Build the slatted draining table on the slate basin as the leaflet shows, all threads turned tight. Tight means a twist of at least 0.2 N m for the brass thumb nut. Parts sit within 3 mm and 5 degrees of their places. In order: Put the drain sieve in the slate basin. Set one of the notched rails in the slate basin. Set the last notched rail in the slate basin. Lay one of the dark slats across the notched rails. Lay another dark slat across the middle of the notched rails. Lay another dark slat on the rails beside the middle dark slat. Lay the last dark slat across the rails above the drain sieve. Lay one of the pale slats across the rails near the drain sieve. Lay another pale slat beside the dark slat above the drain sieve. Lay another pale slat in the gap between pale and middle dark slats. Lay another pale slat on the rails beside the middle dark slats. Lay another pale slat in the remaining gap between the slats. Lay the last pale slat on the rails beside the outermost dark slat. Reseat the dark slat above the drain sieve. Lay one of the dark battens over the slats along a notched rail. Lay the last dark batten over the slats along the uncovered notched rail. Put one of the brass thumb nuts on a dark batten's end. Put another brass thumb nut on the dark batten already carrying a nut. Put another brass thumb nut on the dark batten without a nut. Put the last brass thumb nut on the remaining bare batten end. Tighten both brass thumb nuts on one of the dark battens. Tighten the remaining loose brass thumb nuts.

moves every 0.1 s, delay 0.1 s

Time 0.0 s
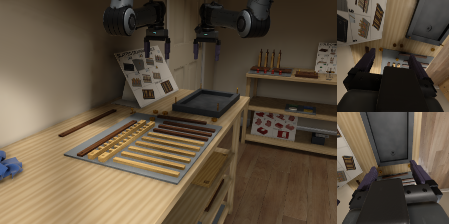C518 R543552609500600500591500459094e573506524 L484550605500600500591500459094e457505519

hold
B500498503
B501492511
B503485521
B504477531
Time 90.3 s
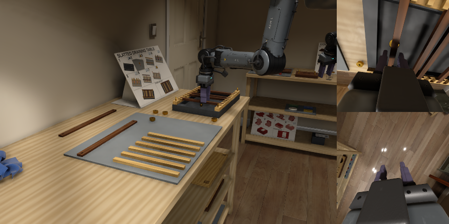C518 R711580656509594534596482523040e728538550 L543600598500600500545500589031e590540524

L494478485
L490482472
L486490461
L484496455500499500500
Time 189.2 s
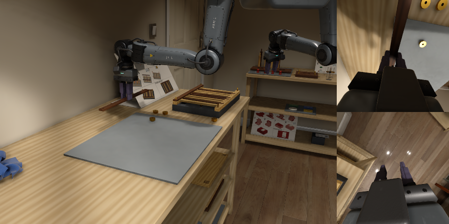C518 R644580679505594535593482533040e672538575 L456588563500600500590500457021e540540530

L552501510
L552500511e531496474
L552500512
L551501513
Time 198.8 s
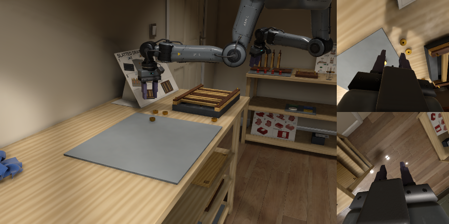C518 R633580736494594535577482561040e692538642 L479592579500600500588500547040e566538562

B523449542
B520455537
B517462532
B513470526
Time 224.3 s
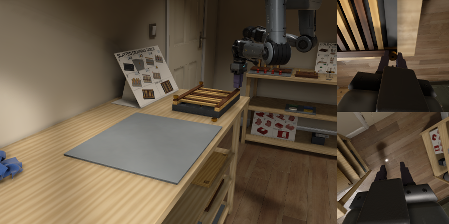C518 R619580764488594533565482574040e693538687 L592595648500600500564500577024e609537559

hold
hold
L499501500500500500517
hold
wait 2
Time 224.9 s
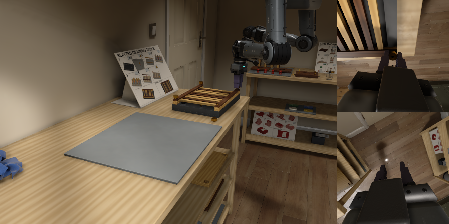C518 R619580764488594533565482574040e693538687 L593596648500600500564500577023e609537559

hold
hold
L500497500
L500493500
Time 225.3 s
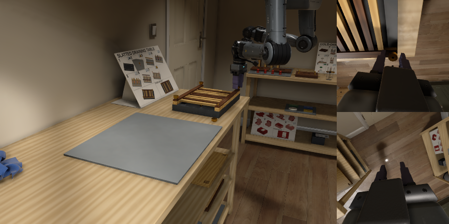C518 R619580764488594533565482574040e693538687 L592596648500600500564500577040e609537559

L494491498
L484490494
L473491489
L463496484
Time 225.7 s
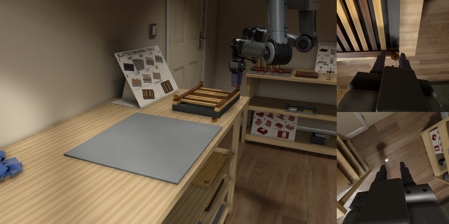C518 R619580764488594533565482574040e693538687 L589592647500600500564500577040e610537559

L455499482
L453499481500500501500
L452500481
L452500480
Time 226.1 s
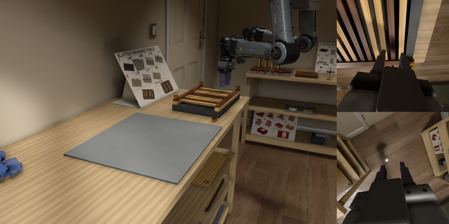C518 R619580764488594533565482574040e693538686 L571591639501600500564500577040e618536562

L453500481
L453500482
L457500484
L464500486
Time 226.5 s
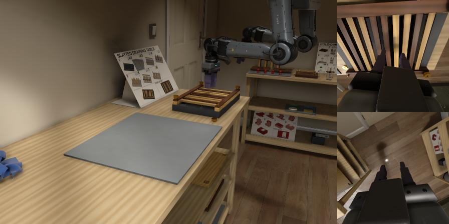C518 R619580764488594533565482574040e693538686 L550591630500600500564500577040e619538572

L474500489
L483499493
L491499497
L496500499
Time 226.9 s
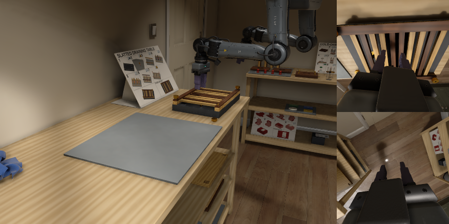C518 R619580764488594533565482574040e693538687 L538591625500600500564500577040e615539578

hold
hold
hold
B498502504
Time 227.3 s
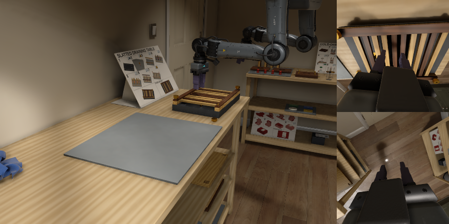C518 R619580764488594533565482574040e693538687 L537591624500600500564500577040e615539578

B492510517
B483519535
B475527550
B471532559
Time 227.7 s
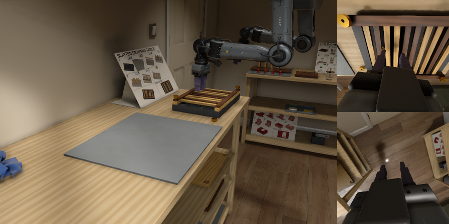C518 R610580755485594532560482578040e691538683 L538591609500600500558500581040e618539570

B470534562
B471532559
B476526549
B484517533
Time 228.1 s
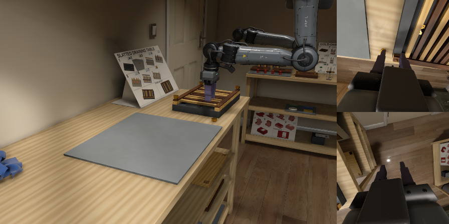C518 R590580726480594529545482588040e683538671 L547591569500600500543500590040e632539547

B493508515
hold
hold
hold
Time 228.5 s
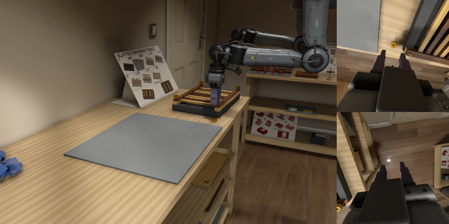C518 R587580719479594528541482590040e681538667 L550591562500600500539500592040e638539540

hold
hold
hold
L500505500
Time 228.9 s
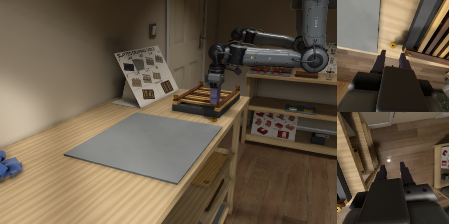C518 R587580720479594528541482590040e681538667 L550591562500600500539500592040e637539540

L500511500
L501518500
L501523500
L501525499
